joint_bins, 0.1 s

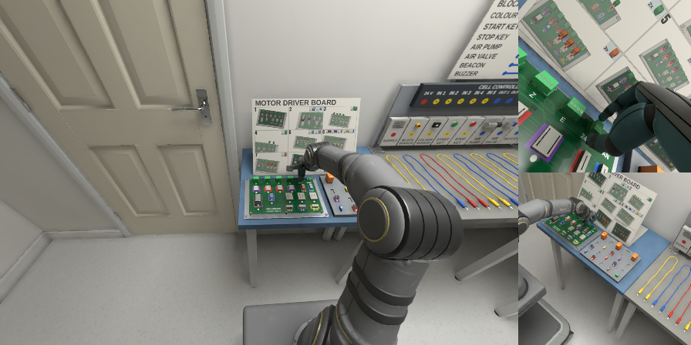R joints 33 17 31 102 -18 27 12, 558 -38 39, 0 0 -100, 100 -8 0, 13, tips 13 22 104, 12 57 105, 6 38 58. Torso joints 371. Base. Camera 23 153 550, 74 -5 -67, -6 -100 0

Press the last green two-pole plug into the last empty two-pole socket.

125 123 124 127 126 133 138 40 128 128 128 128 128 128 128 128 128 128 128 128 128
